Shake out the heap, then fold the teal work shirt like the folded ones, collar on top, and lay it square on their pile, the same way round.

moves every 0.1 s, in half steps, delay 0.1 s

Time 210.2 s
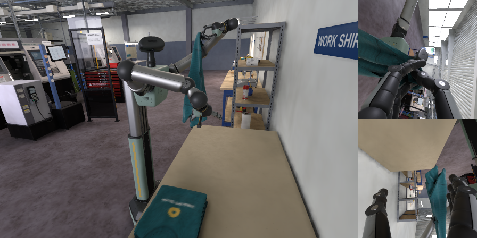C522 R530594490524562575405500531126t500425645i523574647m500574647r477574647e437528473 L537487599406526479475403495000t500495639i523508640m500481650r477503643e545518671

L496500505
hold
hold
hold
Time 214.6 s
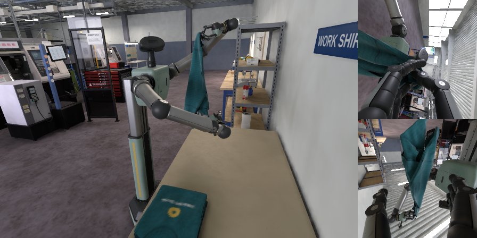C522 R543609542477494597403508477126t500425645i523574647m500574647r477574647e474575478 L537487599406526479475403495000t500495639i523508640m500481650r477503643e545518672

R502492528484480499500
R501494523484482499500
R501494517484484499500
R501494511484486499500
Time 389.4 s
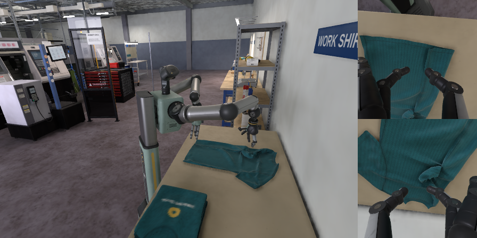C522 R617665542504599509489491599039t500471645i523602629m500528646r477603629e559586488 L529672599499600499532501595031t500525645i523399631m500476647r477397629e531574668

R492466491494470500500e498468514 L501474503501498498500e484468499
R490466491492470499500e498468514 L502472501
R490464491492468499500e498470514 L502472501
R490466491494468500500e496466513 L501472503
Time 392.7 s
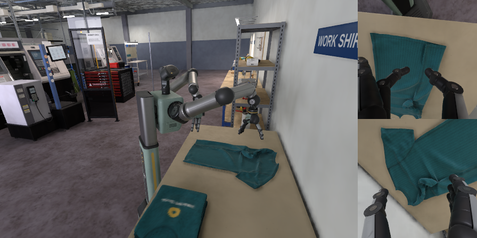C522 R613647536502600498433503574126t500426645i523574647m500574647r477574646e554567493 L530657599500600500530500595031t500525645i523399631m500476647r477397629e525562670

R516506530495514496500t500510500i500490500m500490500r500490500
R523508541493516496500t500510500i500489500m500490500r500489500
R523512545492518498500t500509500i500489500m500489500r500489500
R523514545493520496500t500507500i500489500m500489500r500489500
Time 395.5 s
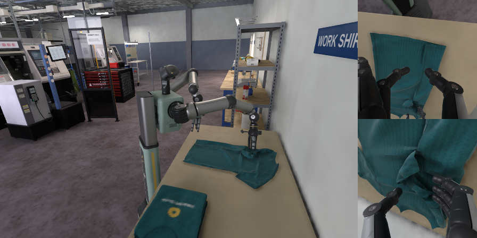C522 R632693568489591459524542587065t500458645i523541647m500541647r477541647e580597565 L530657599500600500530500595031t500525645i523399631m500476647r477397629e525562669

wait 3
R496498499
hold
hold
R494498494
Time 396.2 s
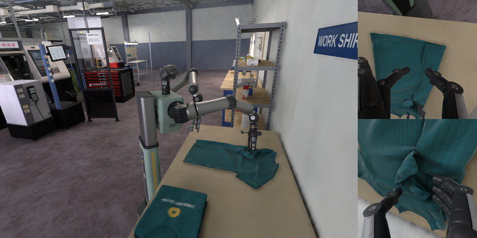C522 R632694568489591459524542587065t500458645i523541647m500541647r477541647e580598565 L530657599500600500530500595031t500525645i523399631m500476647r477397629e525562669

R489500488
R488502479
R487504475
R488502473
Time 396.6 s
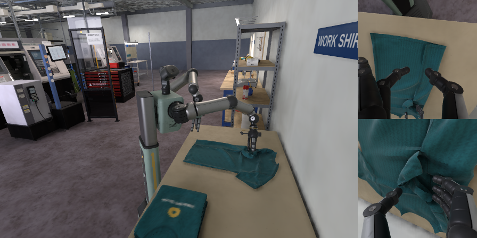C522 R631695564489591459524542587065t500458645i523541647m500541647r477541647e581596559 L530657599500600500530500595031t500525645i523399631m500476647r477397629e525562669

R486500472
R488498471498502499500
R488498471
R488496471500500500500
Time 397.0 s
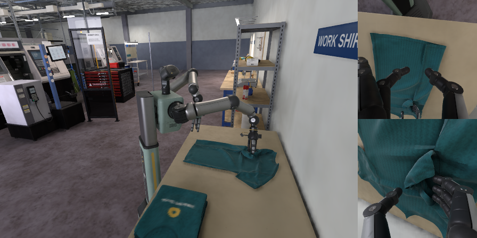C522 R629695559489591459525543587065t500458645i523541647m500541647r477541647e582594554 L530657599500600500530500595031t500525645i523399631m500476647r477397629e525562669

R488496471
R488498471
R490498472
R492496472
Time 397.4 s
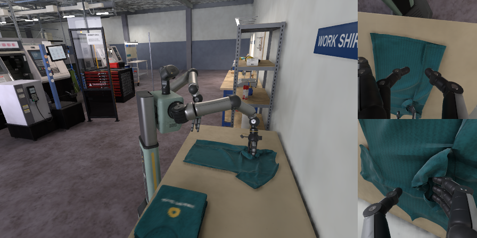C522 R627695552489591459525542587065t500458645i523541647m500541647r477541647e582592546 L530657599500600500530500595031t500525645i523399631m500476647r477397629e525562669

R490496472
R490494472e497488484
R491492470e497488484
R492490472e498496480
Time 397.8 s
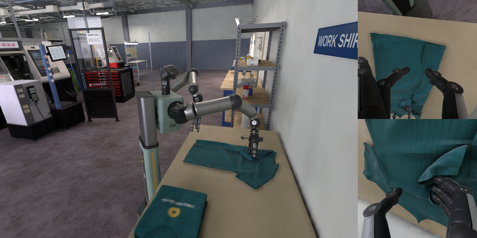C522 R625694545489591459525542587065t500458645i523541647m500541647r477541647e581589539 L530657599500600500530500595031t500525645i523399631m500476647r477397629e525562669

R492490472e498496480
R492490472
R492492472
R490494472
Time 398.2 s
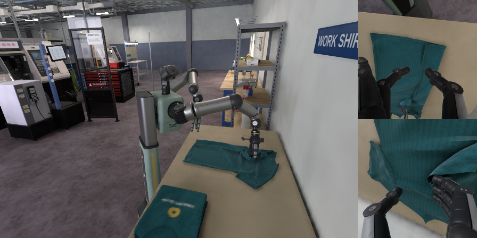C522 R624693538489591459525542587065t500458645i523541647m500541647r477541647e580587533 L530657599500600500530500595031t500525645i523399631m500476647r477397629e525562669

R492492472
R492492472
R491494470
R490492472
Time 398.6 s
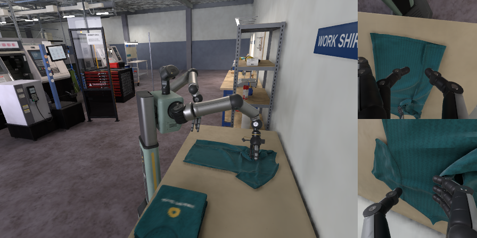C522 R623692533489591459525542587065t500458645i523541647m500541647r477541647e579586529 L530657599500600500530500595031t500525645i523399631m500476647r477397629e525562669

R491486476
R491478481
R492474485
R493470489
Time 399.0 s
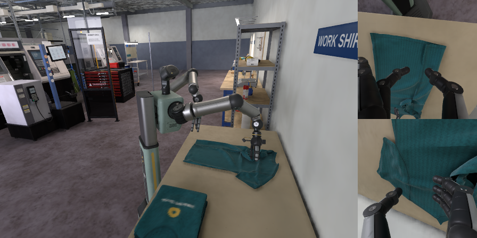C522 R622688527489591459525542587065t500458645i523541647m500541647r477541647e577584523 L530657599500600500530500595031t500525645i523399631m500476647r477397629e525562669

R494472492
R495474494
R495482496
R496490501
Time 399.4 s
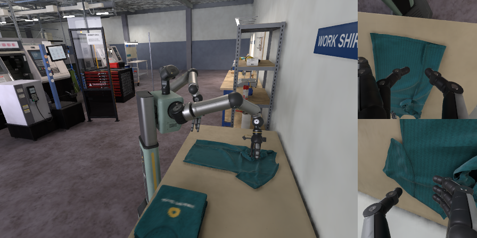C522 R621683526489591459525542587065t500458645i523541647m500541647r477541647e576581521 L530657599500600500530500595031t500525645i523399631m500476647r477397629e525562669

R497494501
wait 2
Ri500501500r500501500
Rt500494502i500509501m500505501r500509501
Rt500487503i500526500m500516502r500526500
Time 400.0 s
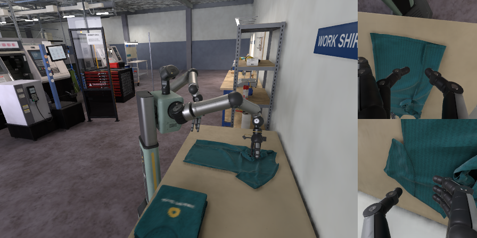C522 R621682526489591459525542587065t500458645i523541647m500541647r477541647e575580521 L530657599500600500530500595031t500525645i523399631m500476647r477397629e525562669

Rt500474502i500542495m500526501r500544494
Rt500475500i500545487m500527499r500547487
Rt500477498i500534485m500519498r500533486
Ri500518489r500517489
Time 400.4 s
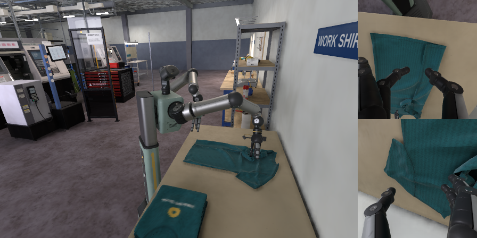C522 R621683526489591459525542587109t500437648i523580644m500564649r477582643e575580521 L530657599500600500530500595031t500525645i523399631m500476647r477397629e525562669

Rt500493498i500510493r500509492
Ri500507495r500509492
Rt500501499i500506496m500498500r500508493
R496496505501502498500t500505499m500495500r500506495
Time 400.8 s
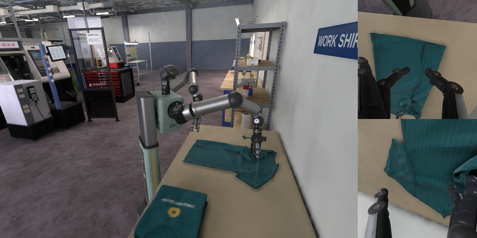C522 R621683526489591459525542587126t500425646i523601631m500574647r477598633e575580521 L530657599500600500530500595031t500525645i523399631m500476647r477397629e525562669

R496494511503506497500t500508500m500492500
R496492518507508498500t500510499m500490499
R497490522509510497500t500510499m500490499
R497490524508510494500t500509500m500490500
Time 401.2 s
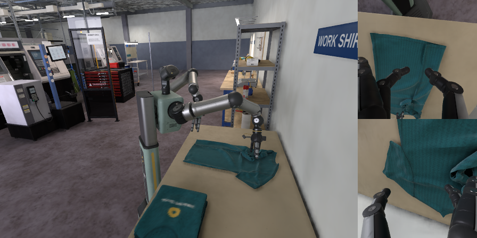C522 R621682528489592462528540587115t500432645i523601630m500565647r477602630e575580520 L530657599500600500530500595031t500525645i523399631m500476647r477397629e525562669

R497492524508510494500t500507500m500490500
R496492526510512495500t500506500m500489500
R497490524510512495500t500506500m500488500
R497490524510510495500t500507500m500488500
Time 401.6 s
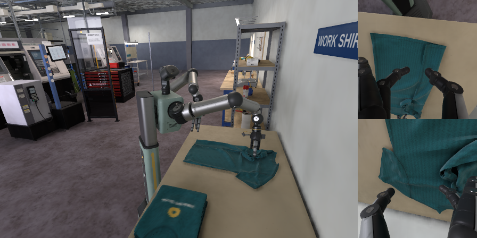C522 R621680534490595471539531587091t500442645i523601631m500551647r477603629e574580517 L530657599500600500530500595031t500525645i523399631m500476647r477397629e525562669

R495490523510510495500t500508500m500488500
R495490523508512494500t500508500m500488500
R497490524508512494500t500509500m500495500e497496497
R497492524510510495500t500509500m500495500e497496495
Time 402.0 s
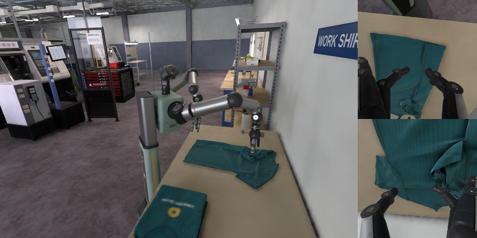C522 R621679539491597478547524585070t500450645i523601631m500537647r477603629e573579514 L530657599500600500530500595031t500525645i523399631m500476647r477397629e525562669

R497492524510510495500t500509500m500496500
R497490522510512495500t500509499
R497490522508510494500t500509499m500498500
R497490524508510494500t500503499i500501499m500493499
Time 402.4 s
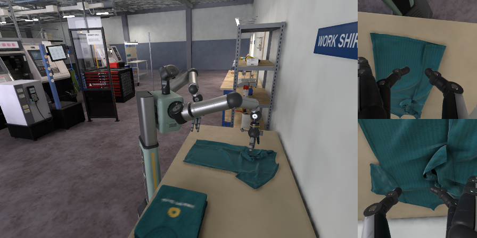C522 R621677544493599485554516583058t500458645i523601631m500534647r477603629e572579512 L530657599500600500530500595031t500525645i523399631m500476647r477397629e525562669

R496492526510510495500t500511498i500499501m500481495r500497502
R495492523510512495500t500502500i500502498m500501500r500500499
R495490523509512497500t500502500m500506501r500501499
R497490524510510495500t500499501
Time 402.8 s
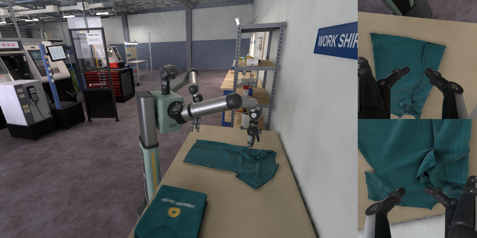C522 R620676549496600492561509579039t500466644i523600631m500522644r477600631e571579509 L530657599500600500530500595031t500525645i523399631m500476647r477397629e525562669

R497492522508510494500
R496494520506508495500
R496494513505506497500
R498496508
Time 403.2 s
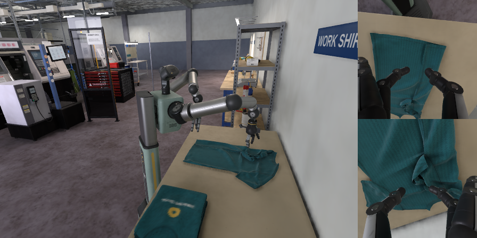C522 R620675554500600499567501574050t500465645i523601631m500533646r477603629e569580506 L530657599500600500530500595031t500525645i523399631m500476647r477397629e525562669

hold
hold
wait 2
R499504496500498500500t500502500i500502498m500498500
R504510489500496500500m500497500r500499501
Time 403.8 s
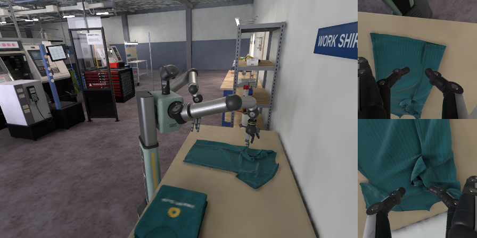C522 R620675555500600500568500574050t500465645i523601631m500533646r477603629e569580506 L530657599500600500530500595031t500525645i523399631m500476647r477397629e525562669

R510520482501492498500t500508499i500499500m500488498r500496503
R512526481501490498500t500501500i500502498m500499500r500499500
R512530481500488500500t500501500i500504496r500501499
R510534482500488500500i500503498
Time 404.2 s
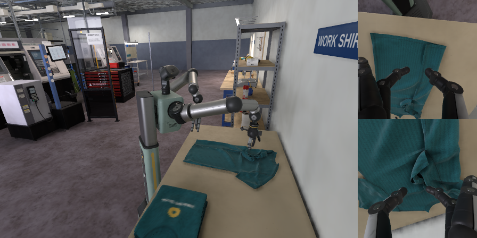C522 R623681550500600500562500579042t500469645i523599633m500528646r477601630e570584505 L530657599500600500530500595031t500525645i523399631m500476647r477397629e525562669

R507536485500488500500e507528498
R506536489501488498500i500504496e508528501
R504538493501490498500i500503497e508530501
R498538499i500502498e510538501
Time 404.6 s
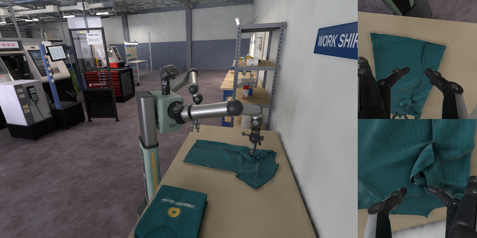C522 R625688548500600500555500583044t500468645i523601630m500530646r477603629e571588504 L530657599500600500530500595031t500525645i523399631m500476647r477397629e525562670

R497540501498498499500
R497538501
R497530501
R497520501
